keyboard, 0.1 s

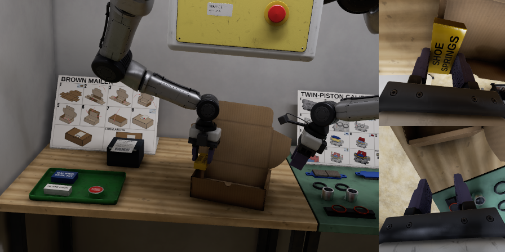R 364 505 1173, -33 94 9, 28 0 96, 40. L 77 547 1260, -2 100 0, 96 2 -27, 39. Base. Camera 664, 2 33 94, 100 -6 0

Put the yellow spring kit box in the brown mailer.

L> d22 f1 s4 x2
